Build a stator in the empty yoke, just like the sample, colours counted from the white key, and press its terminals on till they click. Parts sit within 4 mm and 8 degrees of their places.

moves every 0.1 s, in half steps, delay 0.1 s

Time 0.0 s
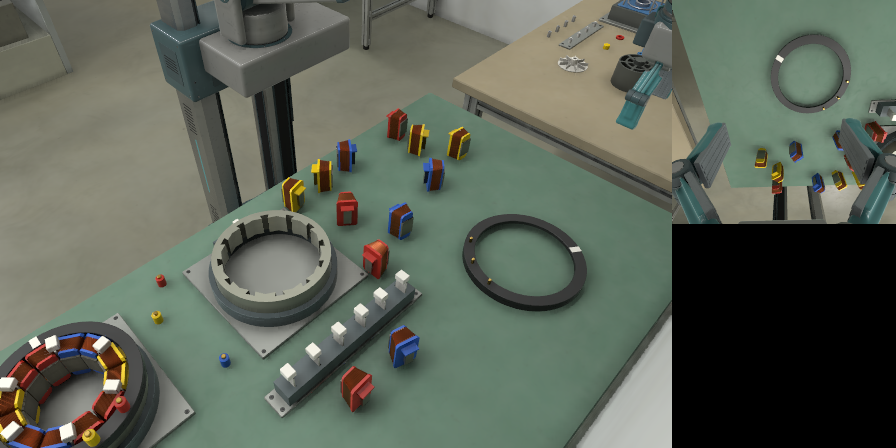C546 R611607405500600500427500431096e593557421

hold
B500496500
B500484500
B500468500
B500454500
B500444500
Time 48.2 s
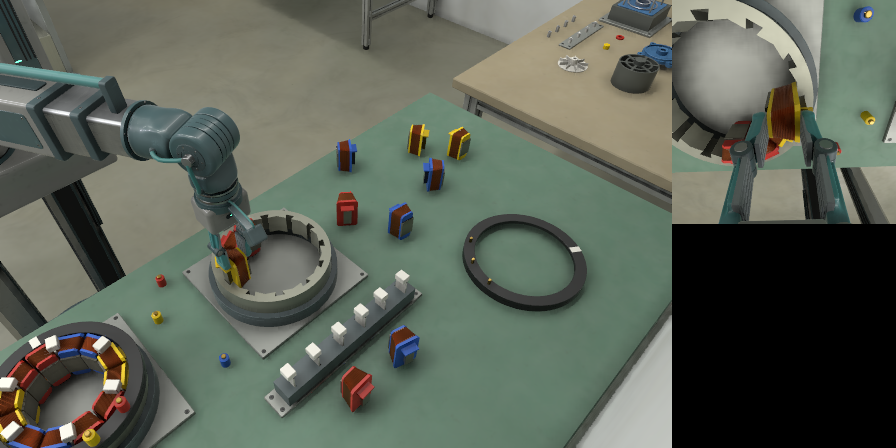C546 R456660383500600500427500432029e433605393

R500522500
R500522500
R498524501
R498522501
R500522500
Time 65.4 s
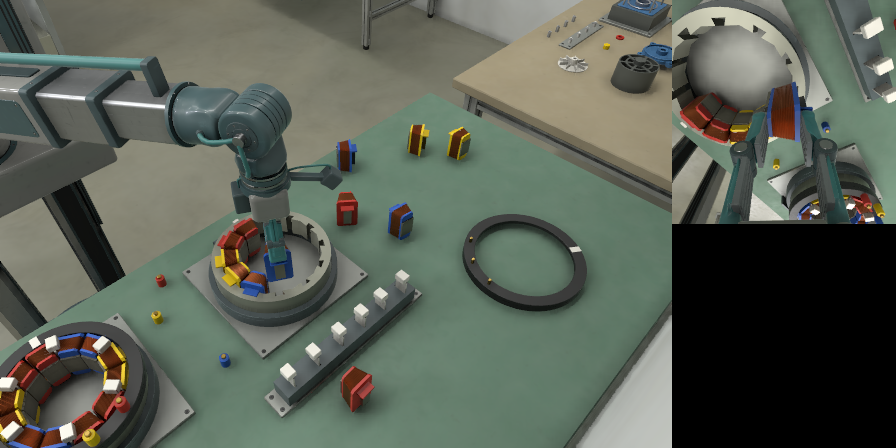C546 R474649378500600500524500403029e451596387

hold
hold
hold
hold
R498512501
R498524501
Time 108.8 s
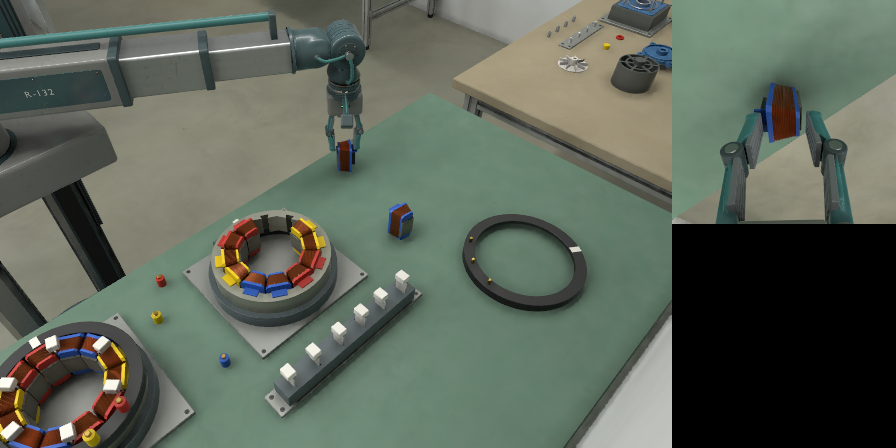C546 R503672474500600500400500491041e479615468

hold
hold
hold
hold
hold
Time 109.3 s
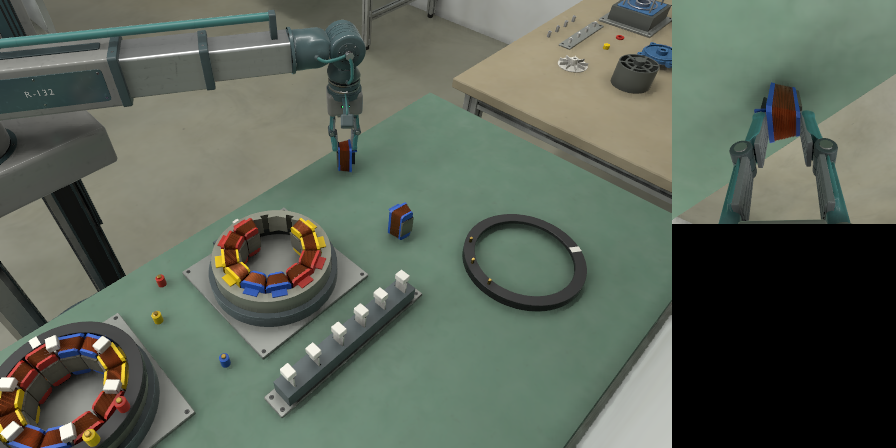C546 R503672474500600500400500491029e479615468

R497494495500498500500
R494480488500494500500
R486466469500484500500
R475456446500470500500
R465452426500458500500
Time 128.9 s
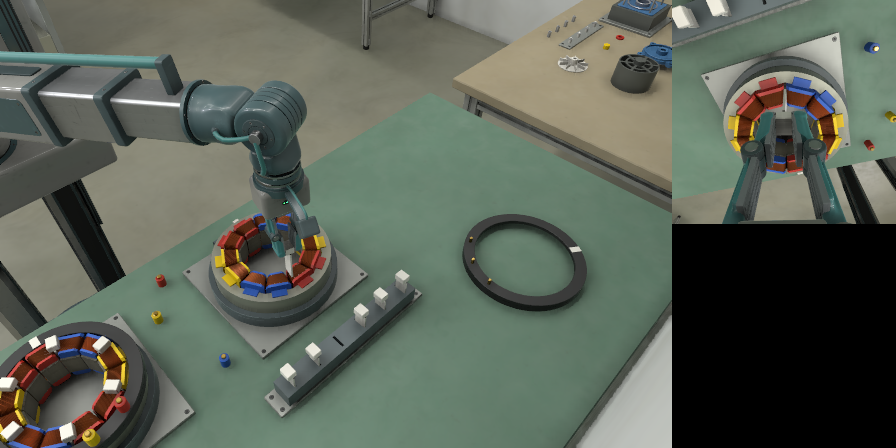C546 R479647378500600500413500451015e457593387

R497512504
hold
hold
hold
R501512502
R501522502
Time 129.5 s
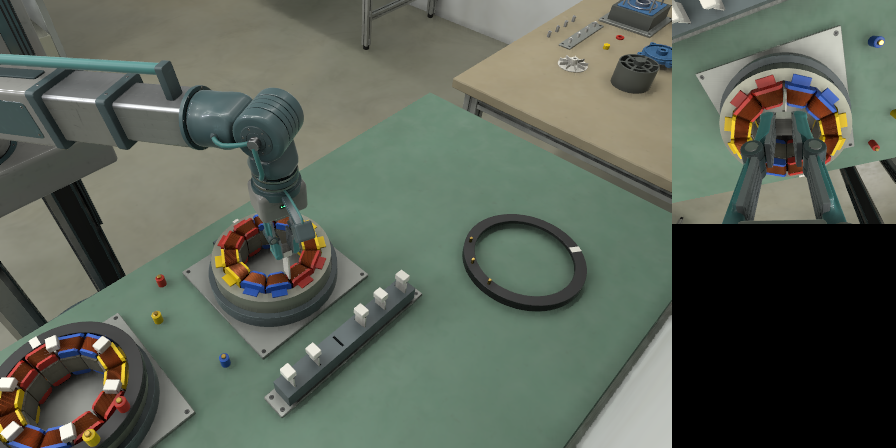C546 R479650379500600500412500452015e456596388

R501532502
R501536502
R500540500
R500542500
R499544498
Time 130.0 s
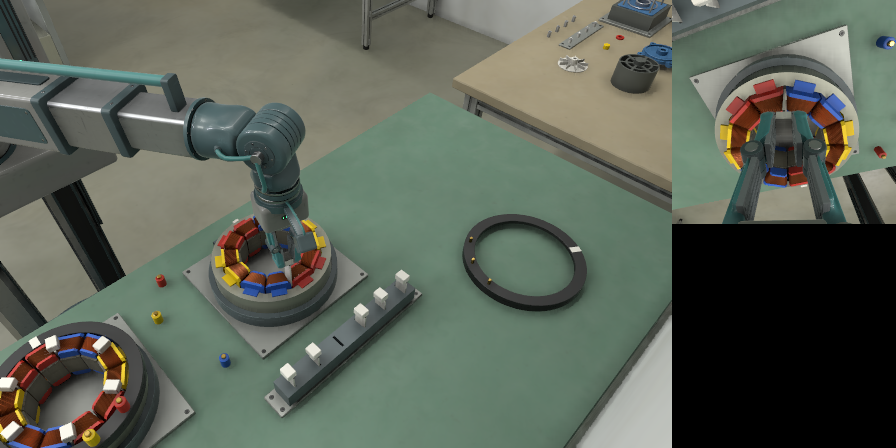C546 R479656380500600500412500452015e456601388

R499542498
R499540498
R500536500
R500526500
hold
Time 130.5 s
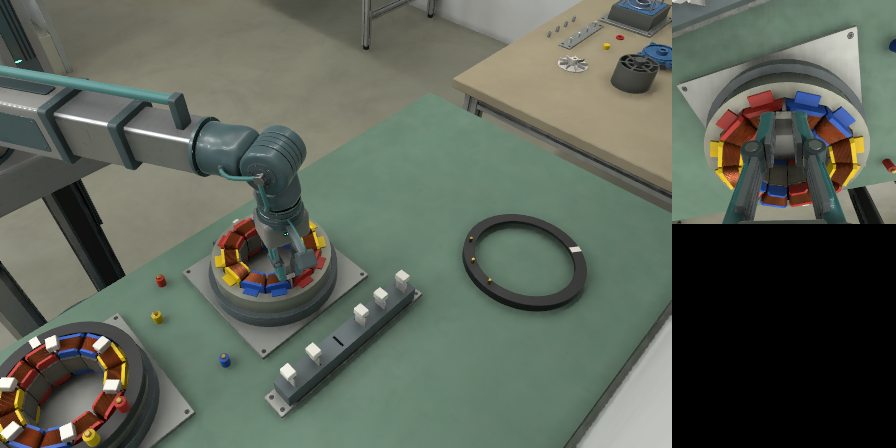C546 R479665379500600500412500452015e455609388

hold
hold
hold
R500500500500502500514
hold
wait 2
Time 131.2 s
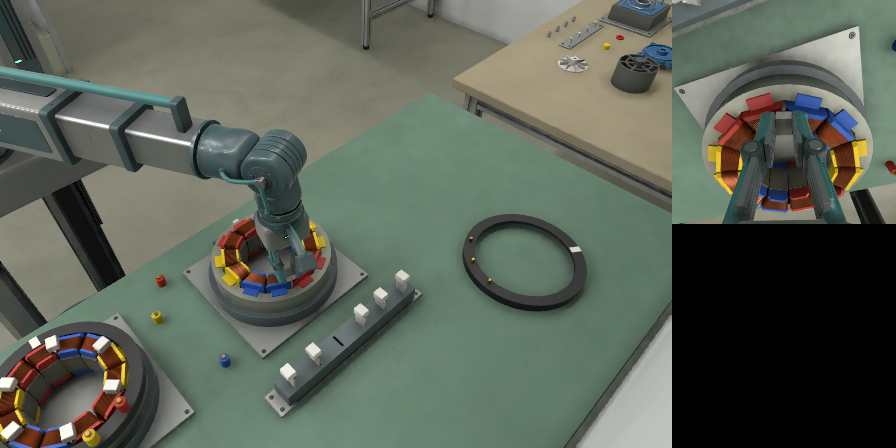C546 R479666379500600500412500453023e455609388

hold
hold
R500490500
R502470499500498500500
R523454488500492500500
R561452469500484500500
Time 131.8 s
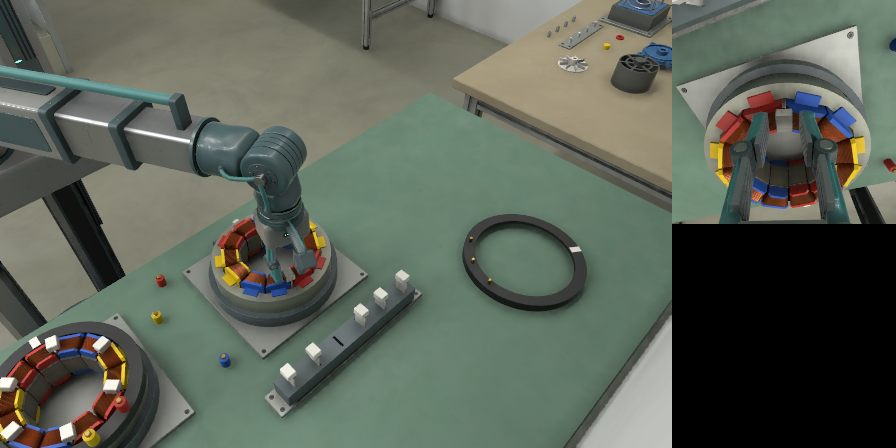C546 R479662379500600500412500452029e456607388

R598460450500476500500
R623472437500470500500
R628490435500468500500
R621514438500470500500
R596538451500476500500
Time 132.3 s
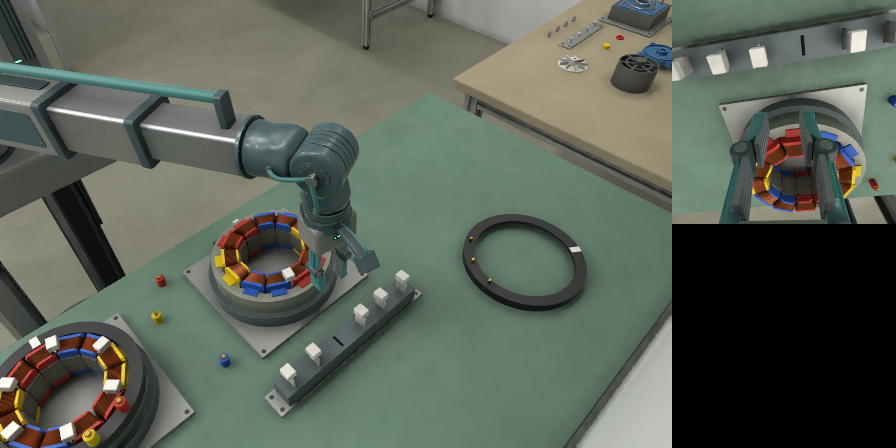C546 R501657368500600500423500436029e478602377

R561552469
R529546485500492500500
R509530495
hold
hold
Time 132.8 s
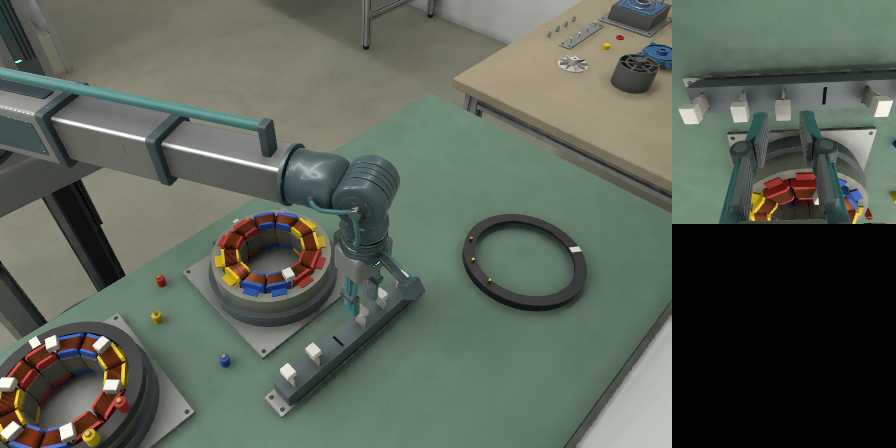C546 R509665364499600500427500431029e486608373

hold
hold
R500512500
R500524500
R500532500
R500532500
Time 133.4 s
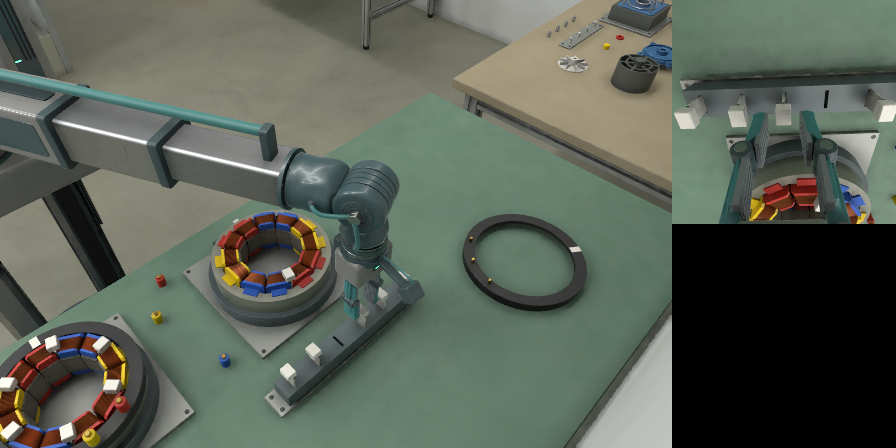C546 R509667364500600500427500431029e486610373

R500522500
hold
hold
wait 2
R500500500499500498471
hold
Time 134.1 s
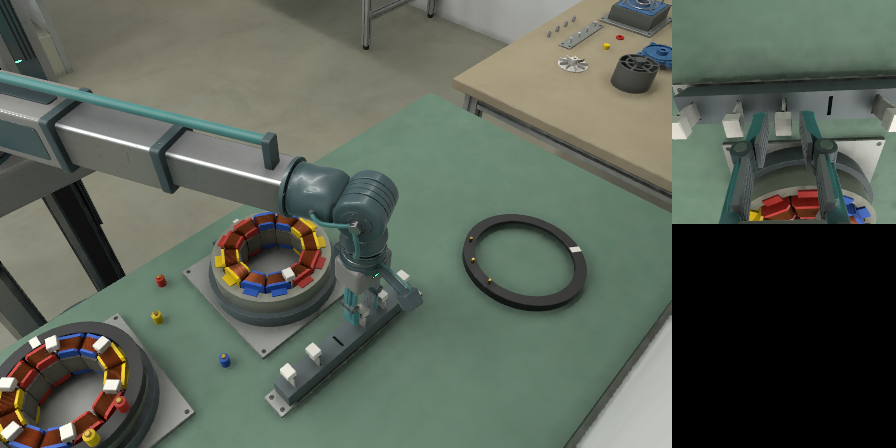C546 R509671364500600500427500431029e486614373

hold
hold
hold
hold
hold
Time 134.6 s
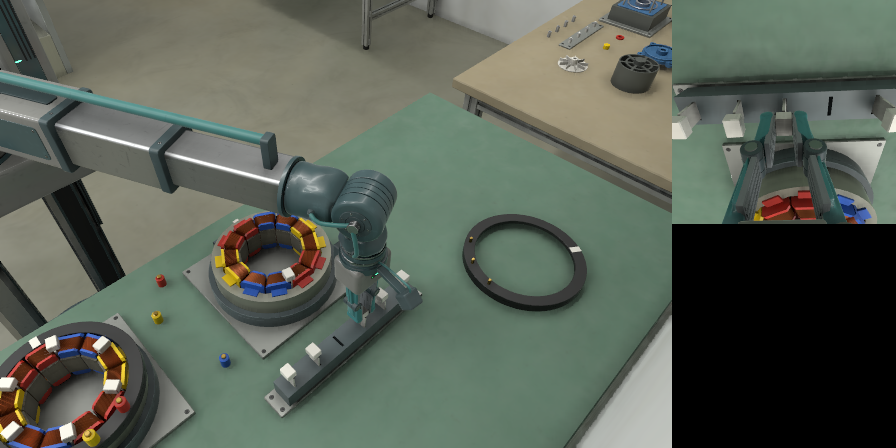C546 R509671364500600499427500431015e485614373

hold
R500488500
R500468500
R498436501
R494404505
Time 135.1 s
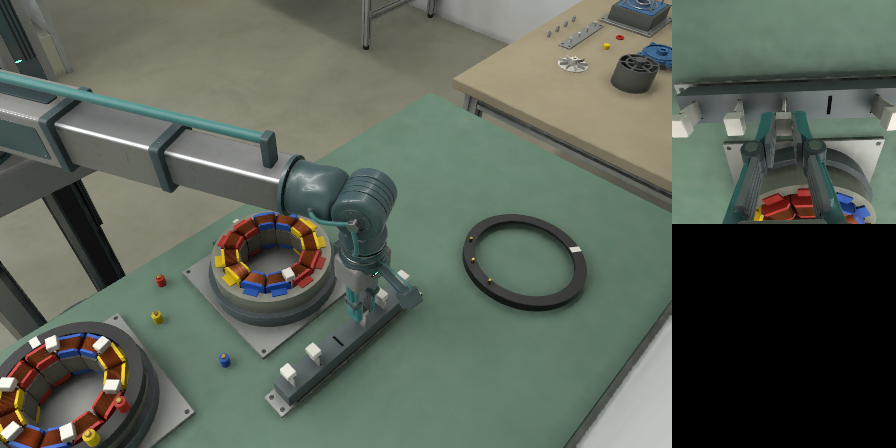C546 R509668364500600500427500431015e485610373

R482382518501502502500
R463380537501506502500
R439398560501510502500
R418428582500512500500
R403460596500514500500
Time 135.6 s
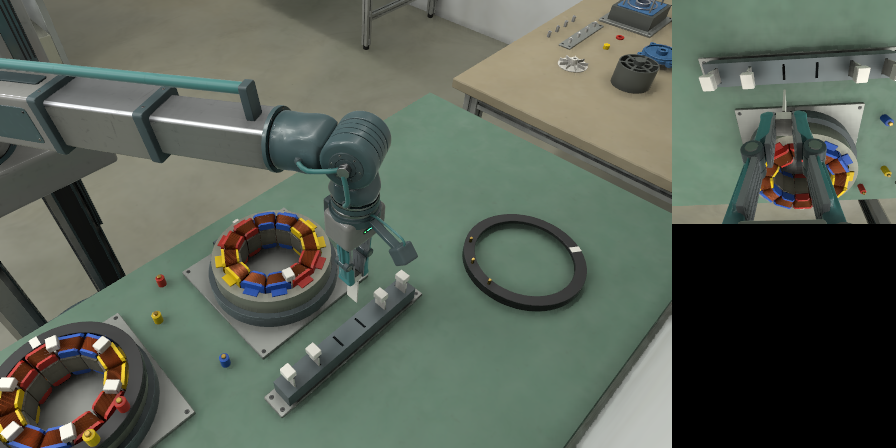C546 R504649369500600500426500433015e481595378

R396482604502516499500
R393494606502518499500
R393500606502518499500
R393502608500516500500
R393502608501516502500
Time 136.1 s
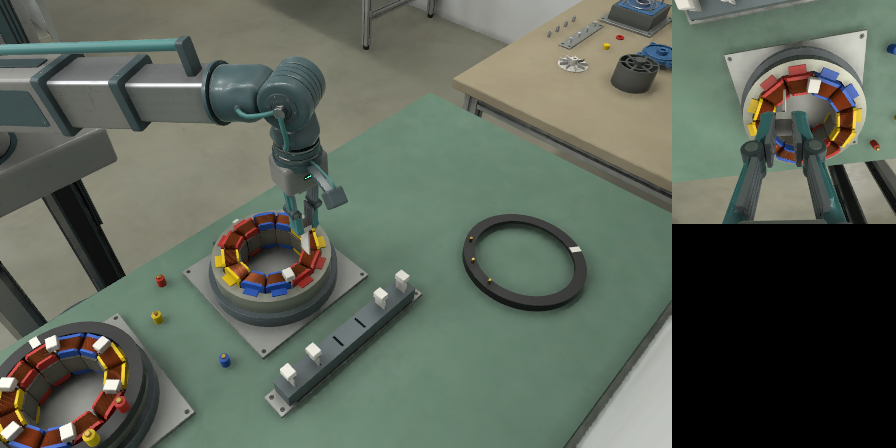C546 R484643389501600500419500441015e460591396

R396504604501516502500
R399512601501516502500
R416524581500514500500
R445538555
R472538528
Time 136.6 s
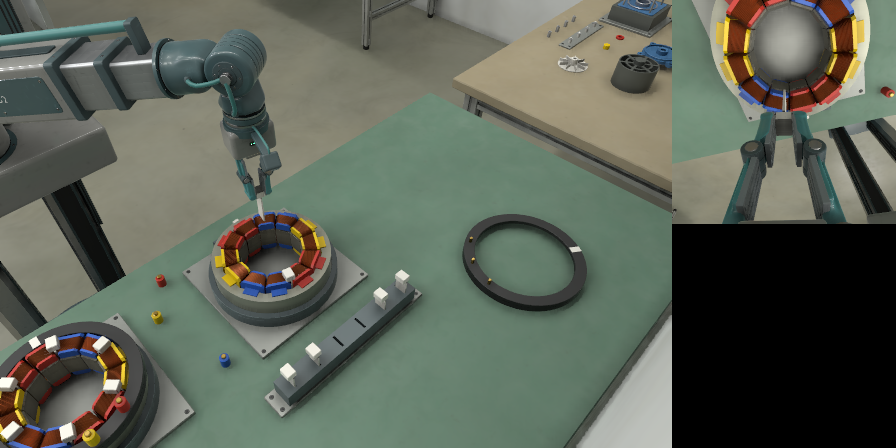C546 R464645409500600499413500451015e440593414

hold
hold
hold
hold
R500512500
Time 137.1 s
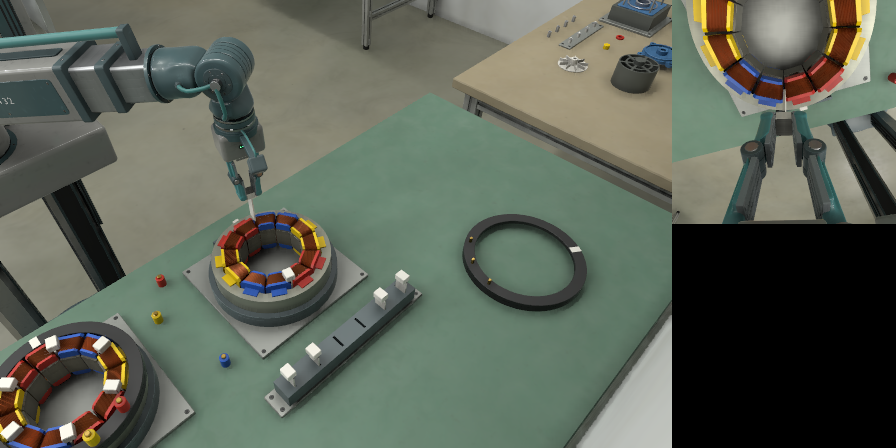C546 R460650413500600500412500452015e436597417

R500524500
R500534500
R500538500
R500538500
R497542499501500502500
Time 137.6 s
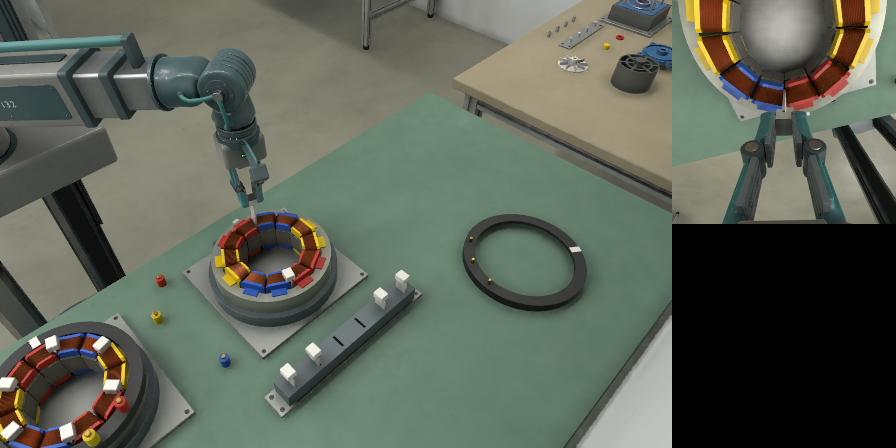C546 R461655413501600500412501452015e436600417

R500542500
R500542500
R500542500
R499536498
R500526500
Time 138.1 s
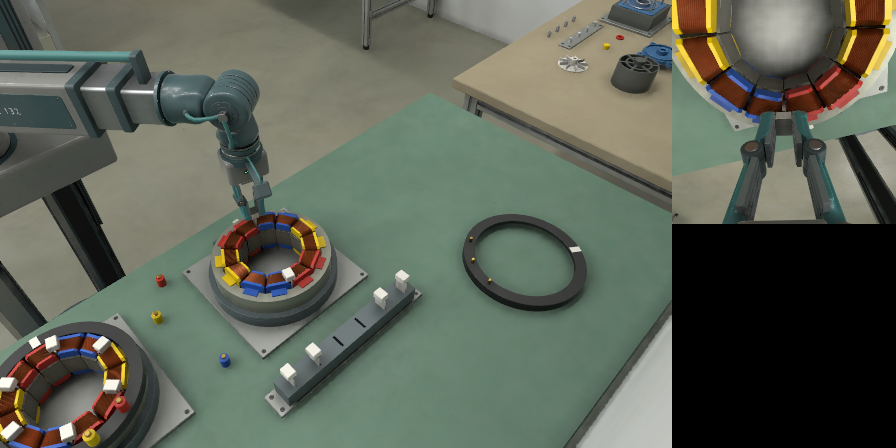C546 R461664413500600500412500452015e436608417

hold
hold
R500502500
hold
hold
R500500500500500500514
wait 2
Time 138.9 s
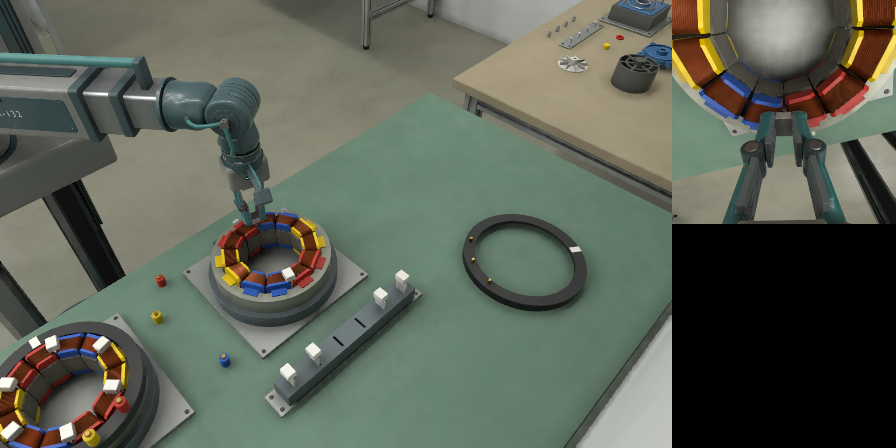C546 R461666413500600500412500452015e436610417

hold
hold
hold
R500490500
R501470497
R521456485500498500500
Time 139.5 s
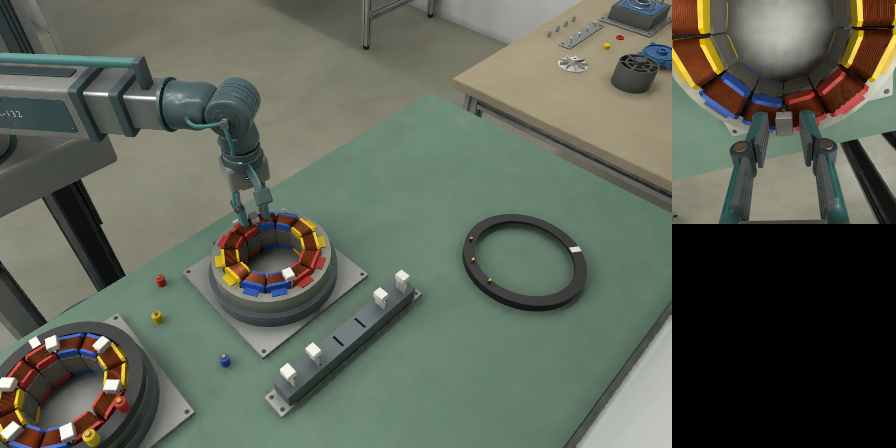C546 R461666413500600500412500452029e436610417

R556456460500494500500
R589468437500490500500
R612480421500486500500
R621486416500484500500
R624490412500482500500
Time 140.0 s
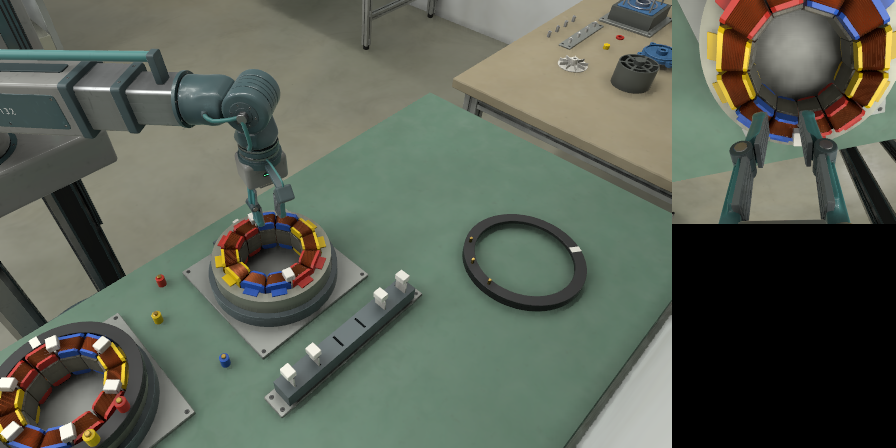C546 R472658405500600500414500448029e447604410

R625492411500482500500
R625492410500484500500
R624492412499484498500
R624490412499484498500
R619504417497484499500
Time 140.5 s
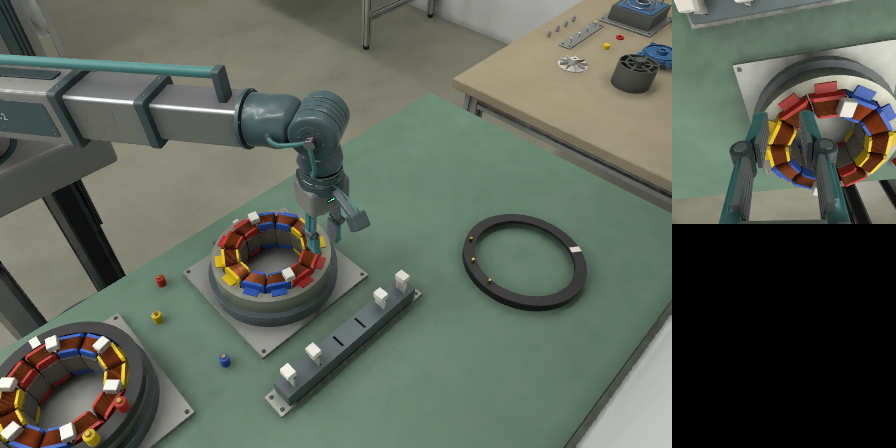C546 R496657387500600501421500439029e472602394

R610524421497486499500
R585544439500488500500
R554554461
R527548482
hold
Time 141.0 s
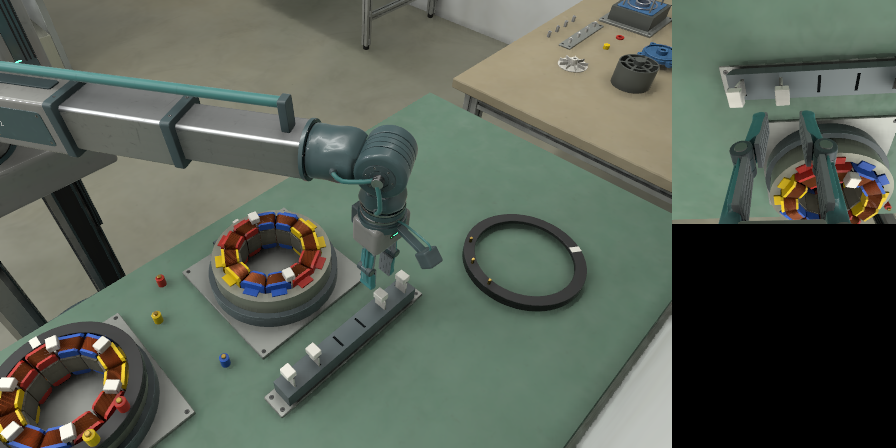C546 R516661373500600501427500432029e493606381

hold
hold
R500502500
hold
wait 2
R500512500
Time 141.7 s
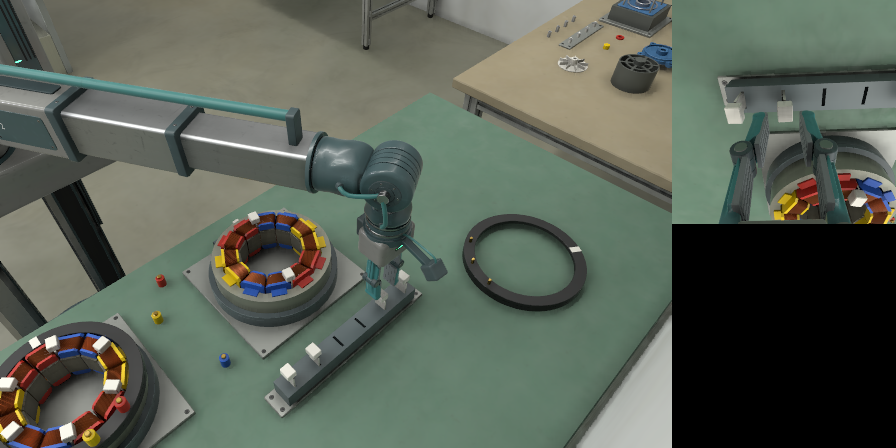C546 R517665372500600501427500431029e494609380

R500524500497500499500
R500534500
R500532500
R500522500500500500500
hold
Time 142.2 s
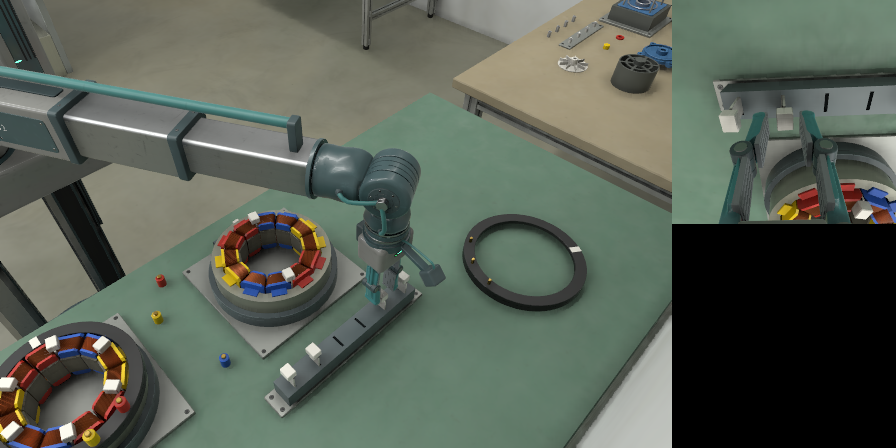C546 R517669372500600500427500431029e493613380

hold
hold
hold
R500500500500500500471
hold
hold
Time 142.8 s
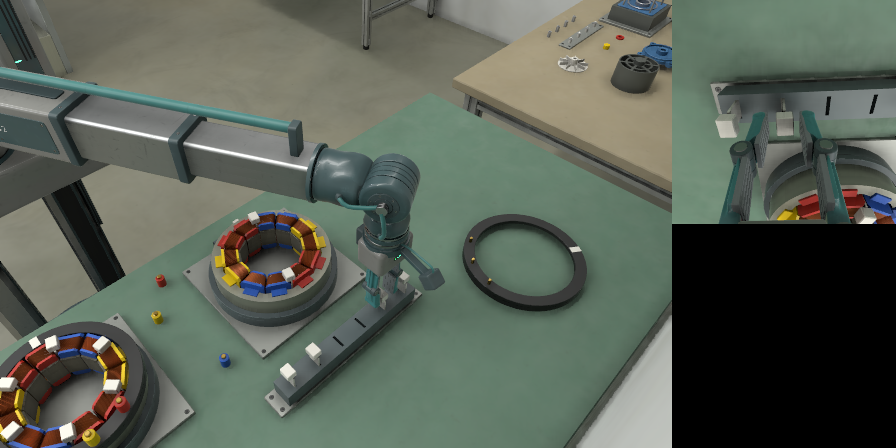C546 R517671372500600500427500431028e494614380

hold
hold
hold
R500490500
R500470500
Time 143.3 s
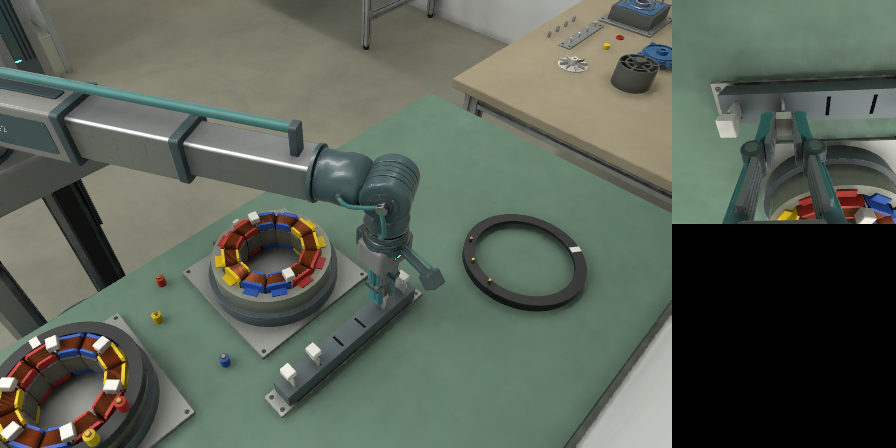C546 R517671372500600500427500431015e494614380

R498436501500498500500
R495400503500496500500
R486376512500488500500
R470372524500478500500
R454386537500464500500
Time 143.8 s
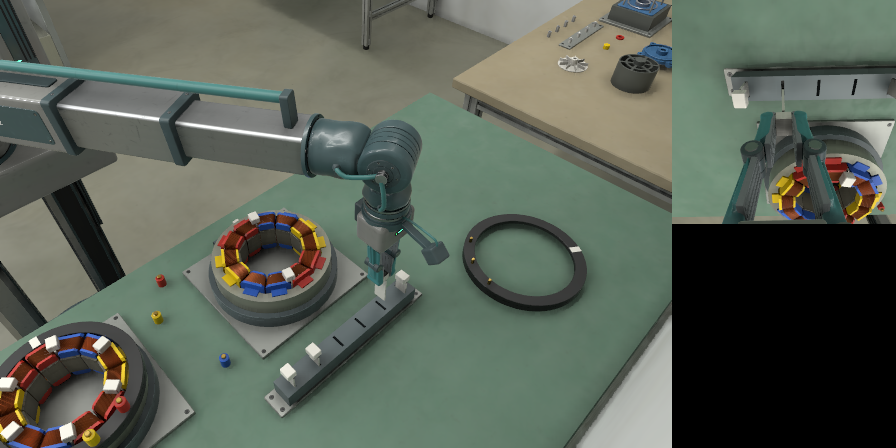C546 R516652374500600500431500428015e492598382

R441410548500456500500
R434432551501450502500
R433448554501448502500
R432454552501446502500
R433456554500446500500
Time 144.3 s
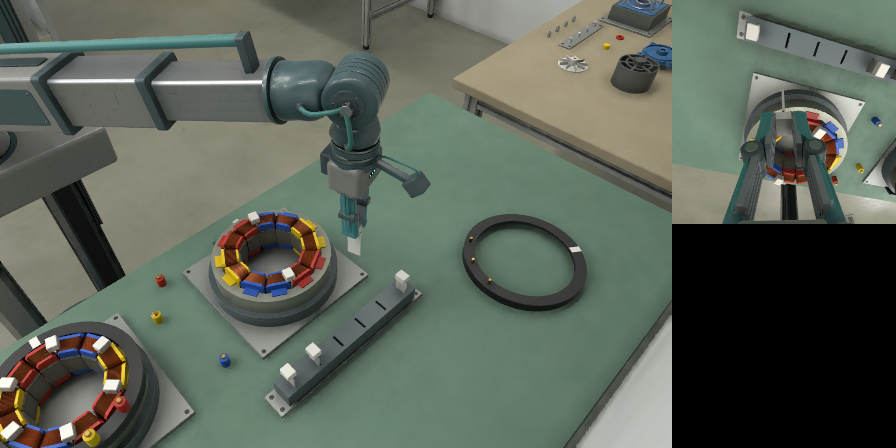C546 R503638384500600500458500409015e480585390

R432466555500446500500
R432488555500446500500
R440526549500452500500
R450570539501462502500
R468594525501474502500
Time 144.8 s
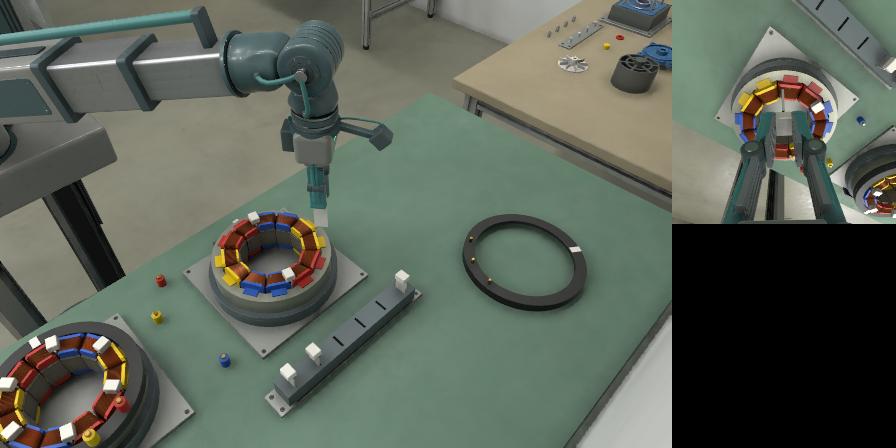C546 R492636393500600500489500401015e469583398

R482590514
R492564506
hold
R500514500
hold
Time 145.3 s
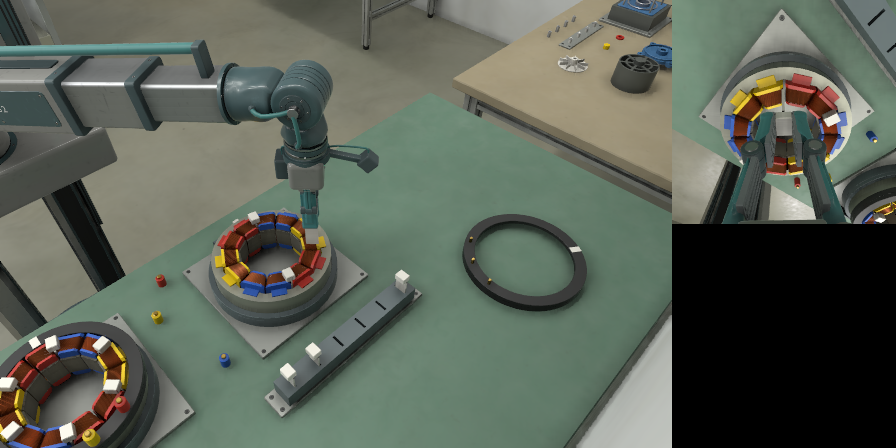C546 R488650396500600500498500400015e464596401

R500502500
hold
R500502500
R500510500
R499522498
R499532498
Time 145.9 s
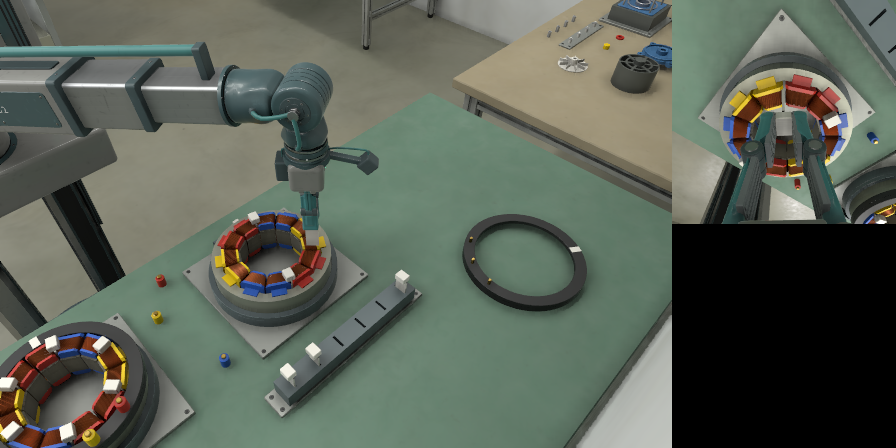C546 R488651395500600500498500400015e464597401

R499536498
R500538500
R501542502
R501544502
R501542502
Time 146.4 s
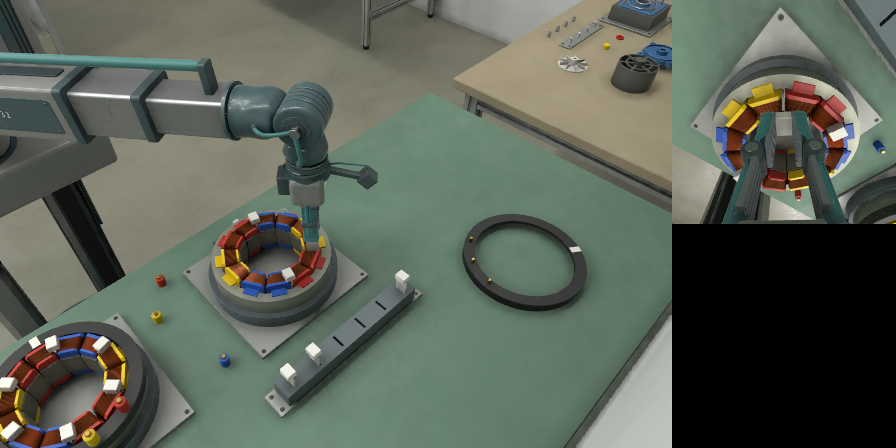C546 R488659395500600500498500400015e464604401

R500540500
R500536500
R500526500
hold
hold
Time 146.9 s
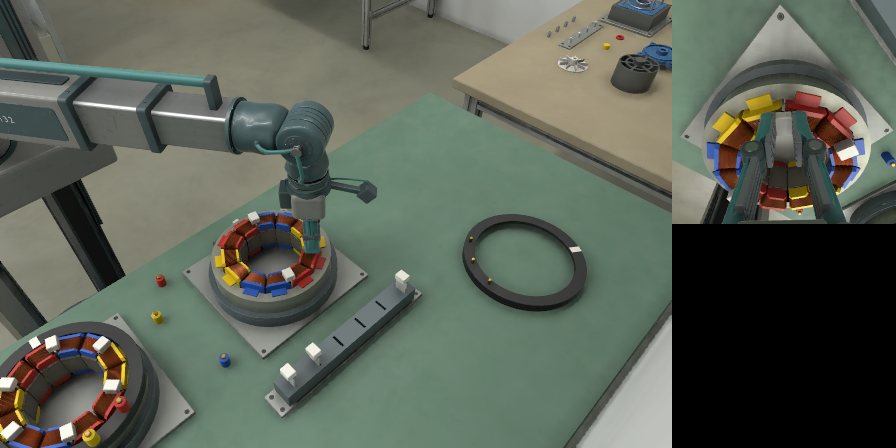C546 R488665395500600500498500400015e464609401

hold
hold
R500500500500500500514
hold
hold
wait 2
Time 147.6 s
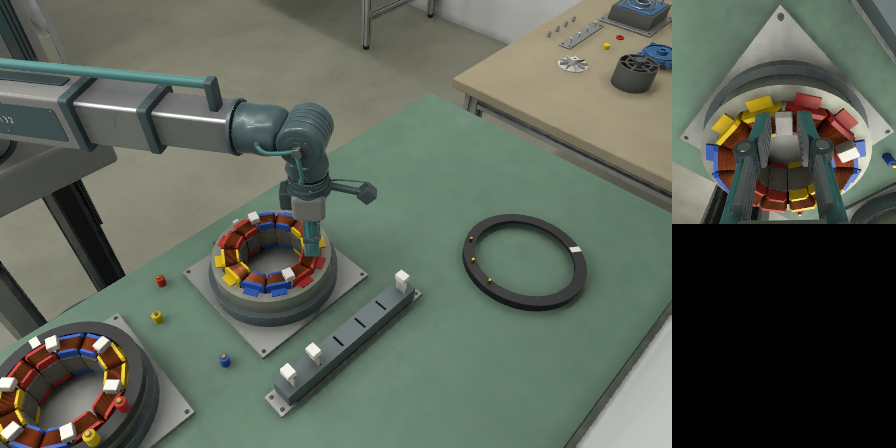C546 R489666395500600500498500400029e464610401

hold
R500490500500502500500
R502470499
R517460494500510500500
R542466485499524498500
R568484474500540500500
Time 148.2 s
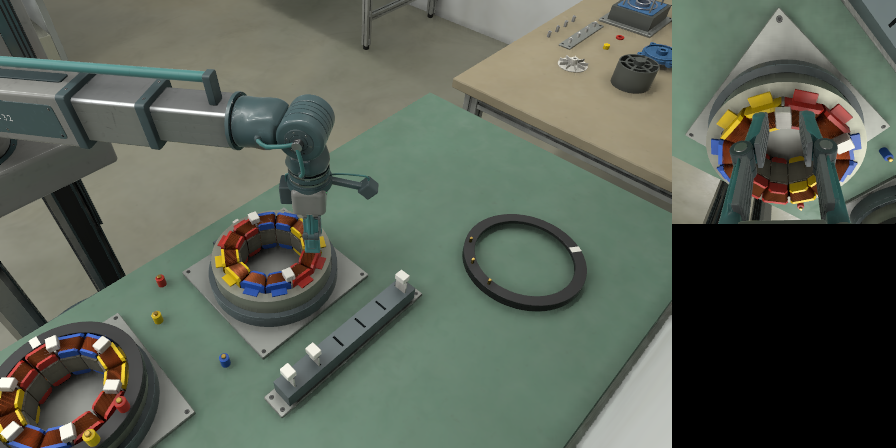C546 R491661395500600500493500400029e466605401

R583502469500548500500
R589510468500552500500
R591514467500552500500
R591514467500554500500
R591514467500554500500
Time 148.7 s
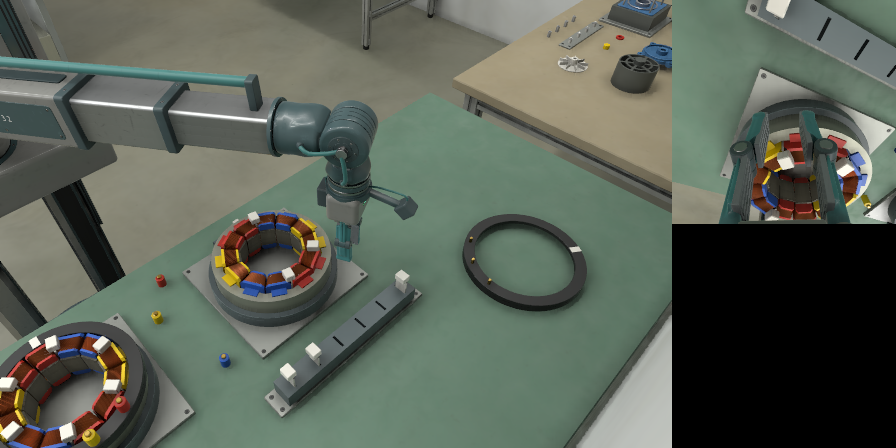C546 R506662389500600500463500407029e480606396

R591514467500554500500
R587512469499552498500
R578512472499546498500
R562510475499536498500
R541506484500524500500
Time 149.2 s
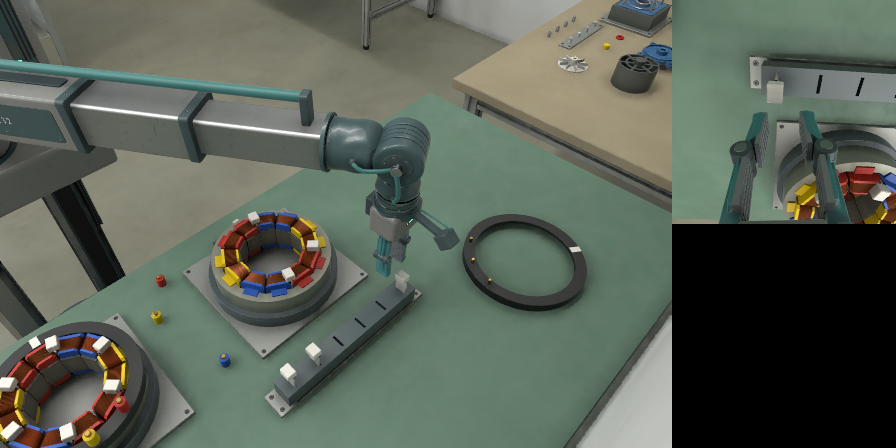C546 R523664383500600500433500426029e497608390

hold
hold
hold
hold
R500514500
R500526500
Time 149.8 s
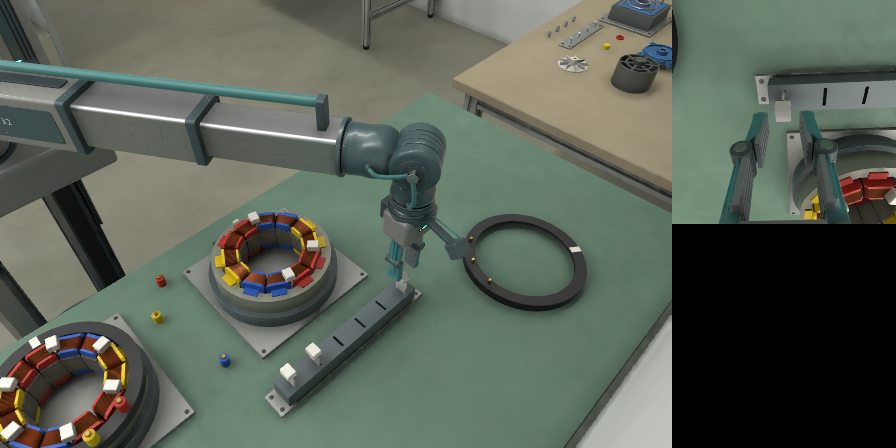C546 R527665381500600500427500431029e503609388

R500534500
R500532500
R500522500
hold
hold
